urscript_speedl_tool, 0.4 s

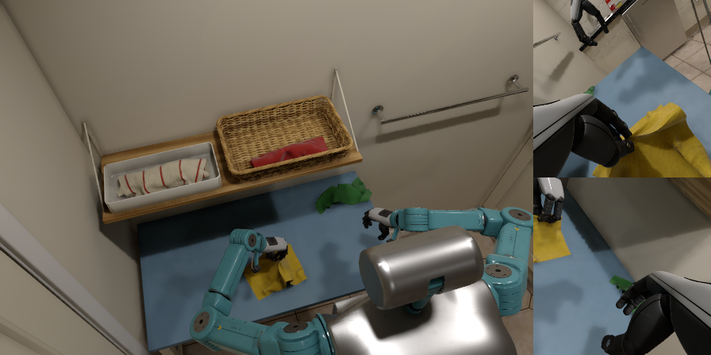R 326 1203 694, 0 100 0, -57 0 82, 44, tips 15 17 124, 21 76 125, 4 77 125. L -9 1289 642, 0 100 0, -89 0 -45, 0, tips 16 -42 122, 22 -57 124, 3 -56 124. Base. Camera 1386, -3 79 61, 100 3 0

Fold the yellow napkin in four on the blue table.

speedl(in_tool([0.000, 0.000, 0.000, 0.00, 0.00, 0.00]), a=5) # right
rq_move(138) # right
set_thumb([0.000, 0.000, 0.000]) # right
set_index([0.000, 0.000, 0.000]) # right
set_middle([0.000, 0.000, 0.000]) # right
speedl(in_tool([0.004, 0.000, -0.092, 0.00, 0.00, 0.00]), a=5) # left
rq_move(255) # left
set_thumb([0.000, 0.000, 0.000]) # left
set_index([0.000, 0.000, 0.000]) # left
set_middle([0.000, 0.000, 0.000]) # left
set_base([0.000, 0.000, 0.000])
